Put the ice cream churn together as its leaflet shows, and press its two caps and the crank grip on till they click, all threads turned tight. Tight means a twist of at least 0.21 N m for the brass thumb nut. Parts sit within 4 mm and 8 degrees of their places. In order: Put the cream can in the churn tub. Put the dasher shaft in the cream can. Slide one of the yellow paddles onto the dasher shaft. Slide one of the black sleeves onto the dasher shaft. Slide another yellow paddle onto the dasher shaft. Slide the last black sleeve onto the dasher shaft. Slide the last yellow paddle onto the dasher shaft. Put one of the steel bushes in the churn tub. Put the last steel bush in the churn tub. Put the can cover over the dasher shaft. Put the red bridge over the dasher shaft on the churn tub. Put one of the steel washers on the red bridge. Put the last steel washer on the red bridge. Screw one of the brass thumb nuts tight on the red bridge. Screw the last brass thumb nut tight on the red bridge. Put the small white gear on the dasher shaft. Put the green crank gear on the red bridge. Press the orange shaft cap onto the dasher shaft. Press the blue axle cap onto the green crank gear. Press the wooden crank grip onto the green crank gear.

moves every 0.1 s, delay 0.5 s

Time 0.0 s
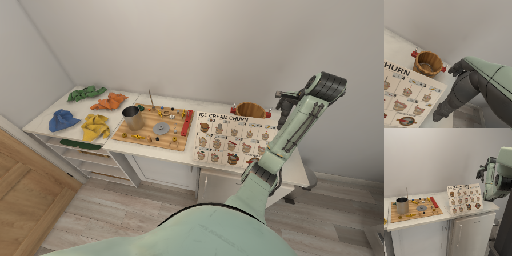C549 R600614369500600500537500593115t519487648i527625649m505626650r484626645e560625302 E522549

hold
R500497500
R500491500e500491500
R500483500e500483500
R500477500e501478501
R499476499e501478501
R500476500e501478501
R500479500e500479500
R500480500e500480500
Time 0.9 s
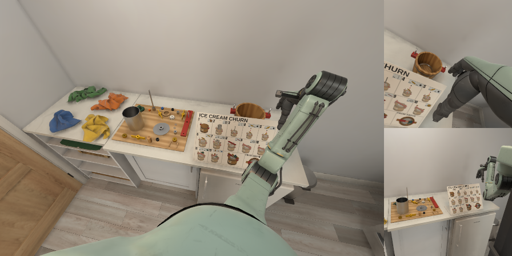C549 R600613369500600500537500593115t519487648i527625649m505626650r484626645e560625302 E522549

R500482500e499481499
R500487500e498484497
hold
R500499500
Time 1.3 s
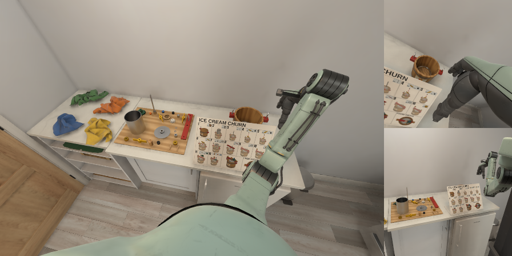C549 R600612369500600500537500593115t519487648i527625649m505626650r484626645e560624302 E522549

hold
hold
hold
B500500501
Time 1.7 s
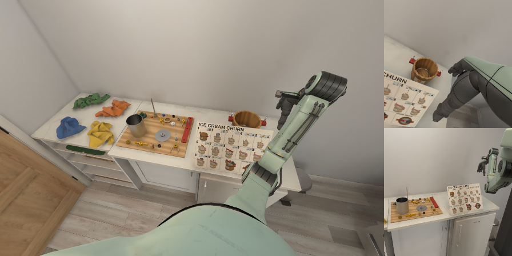C549 R600614369500600500537500593115t519487648i527625649m505626650r484626645e560626302 E522549

B500500507
B500500519
R499500501 B500500532
B500500542
R497500501 B500500551
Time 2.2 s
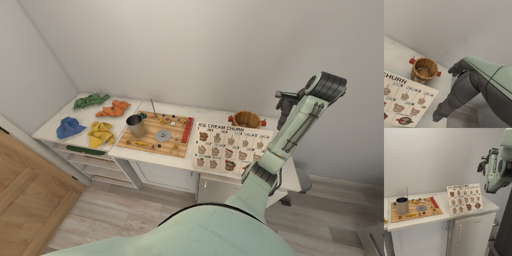C549 R600614369500600500537500593115t519487648i527625649m505626650r484626645e560625302 E522549

B500500556
R499500500 B500500559
B500500559
B500500555
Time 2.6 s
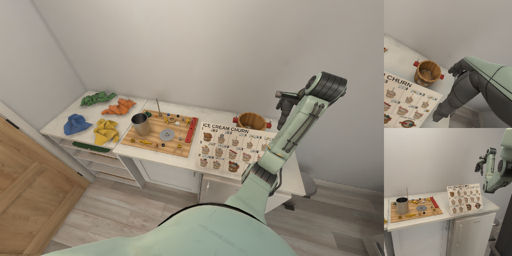C549 R600614369500600500537500593115t519487648i527625649m505626650r484626645e558625303 E522549

B500500549
B500500541
B500500531
R501499499 B500500518
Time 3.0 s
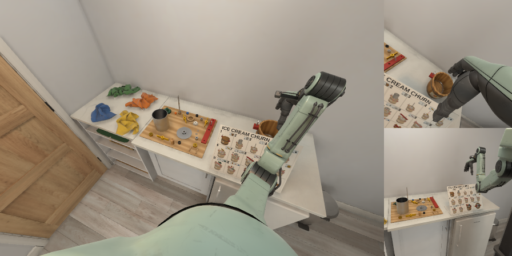C549 R600614369500600500537500593115t519487648i527625649m505626650r484626645e558625303 E522549

B501500508
R502500499 B509500507
B521500514
B533501523
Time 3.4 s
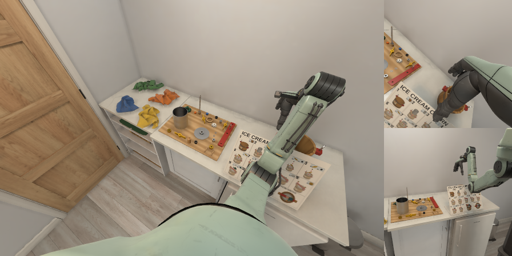C549 R600614369500600500537500593115t519487648i527625649m505626650r484626645e559625302 E522549

B543501532
B550502536
R499501503 B553502538
B552502537
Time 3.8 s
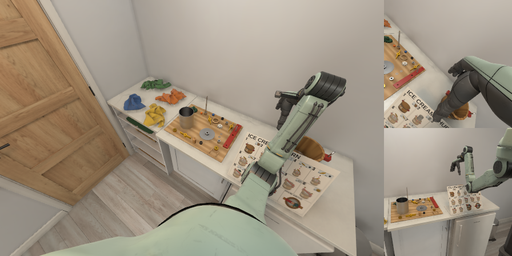C548 R600613370500600500537500593115t519487648i527625649m505626650r484626645e560626305 E522549

B548501535
B541501530
B532501524
B519500514
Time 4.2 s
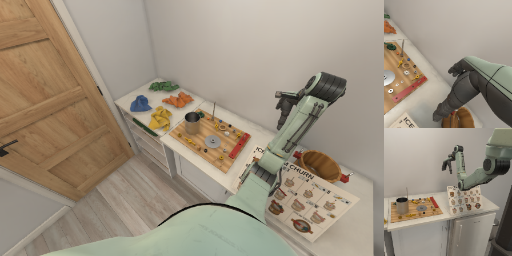C549 R600614369500600500537500593115t519487648i527625649m505626650r484626645e559625305 E522549

R500498495
hold
hold
hold
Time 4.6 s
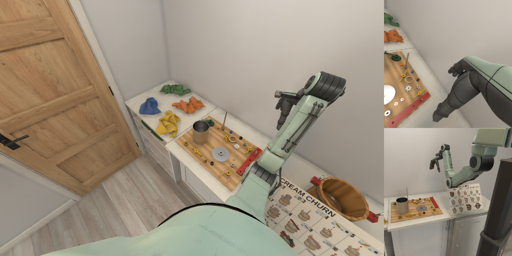C549 R600614369500600500537500593115t519487648i527625649m505626650r484626645e559625303 E522549

R500502504
hold
hold
hold
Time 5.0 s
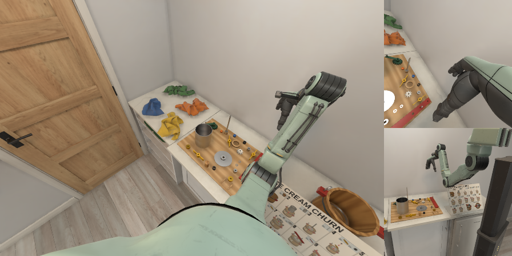C548 R600614369500600500537500593115t519487648i527625649m505626650r484626645e560625302 E522549

hold
hold
E496500
E478500
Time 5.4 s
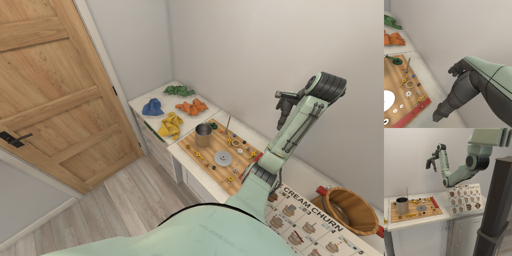C549 R600614369500600500537500593115t519487648i527625649m505626650r484626645e560625301 E522549

E447500
E413500
E387500
E375500
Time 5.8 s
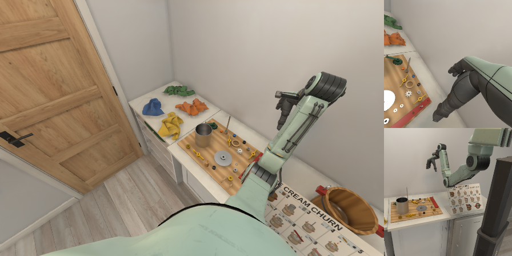C549 R600614369500600500537500593115t519487648i527625649m505626650r484626645e560626302 E522549

E379500
E400500
E434500
hold
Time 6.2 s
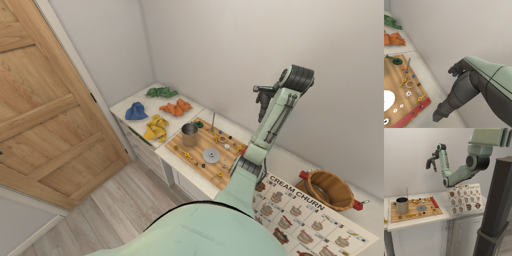C549 R563614389500600500513500599115t519487648i527625649m505626650r484626645e540626314 E508549

hold
hold
hold
hold
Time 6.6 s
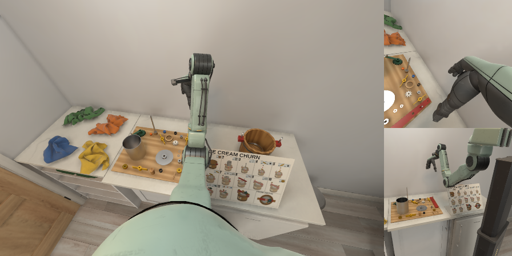C549 R479614400500600500464500593115t519487648i527625649m505626650r484626645e496625322 E479549

hold
hold
hold
Ri501500500m501500500r500485501
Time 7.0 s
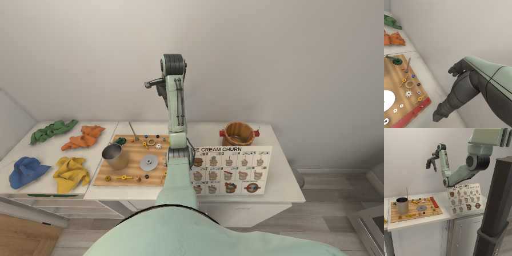C549 R466614398500600500457500590115t519487648i527625649m505626650r484626645e488625322 E475549

Ri502500500m502500500r500454492
Ri503500500m502500500r502429461
Rm502500500r503444442
Rr503475452
Rr501496477
Rr500499492
Rr500501495
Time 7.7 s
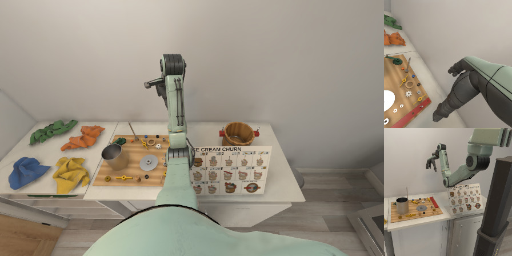C549 R466614397500600500457500590115t519487648i529625649m507626650r484589641e488625322 E475549

R493504497r500501496
R484509493
R473516489500499500500
R463521485
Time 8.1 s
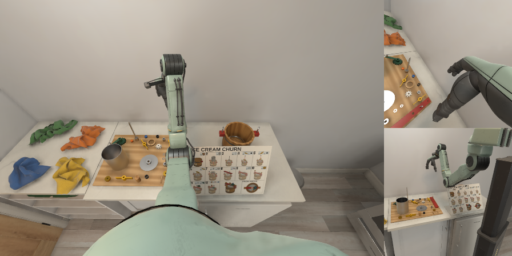C549 R466614398500600500457500590115t519487647i530625649m508626650r487548584e488625322 E475549

R458524482500499500500
R457525482500498500500
R458525483
R458525483500499500500
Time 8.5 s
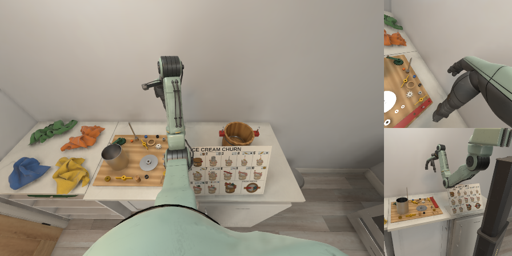C549 R462617395500600500457500590115t519487647i530625649m508626650r487549580e484629319 E475549

R458524482500499500500
R458525482500498500500
R458525482
R458525482
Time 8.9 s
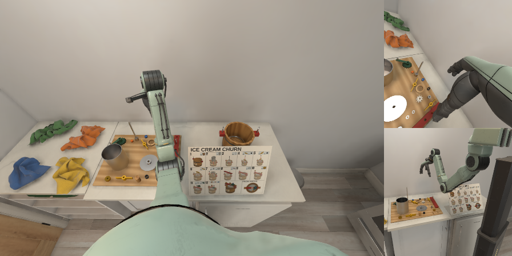C549 R444627388500600500455500589115t519487647i530625649m508626650r487549580e475637309 E475549

R458524482500499501500
R458524482500498501500
R458525483
R458525483500499500500
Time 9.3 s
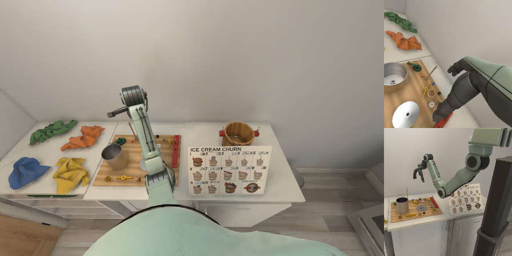C549 R425638380501600500453500588115t519487647i530625649m508626650r487549580e467642300 E475549

R458524482501499500500
R458525482501498501500
R464525485
R473525488
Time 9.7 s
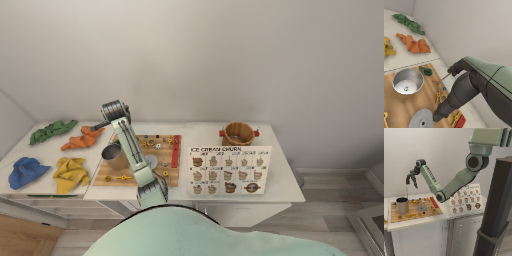C549 R407649372500600499452501588115t519487647i530625649m508626650r487549580e461645291 E475549

R484522493
R494518498
R500510500
hold
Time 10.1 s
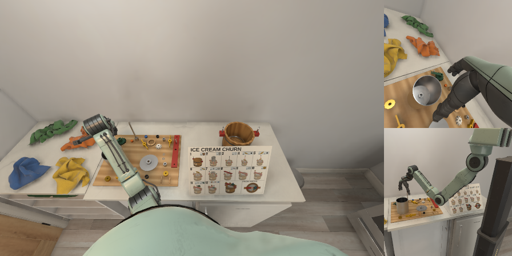C549 R388660365501600500450500587115t519487647i530625649m508626650r487549580e456646285 E475549

R501500500
hold
hold
R503508502
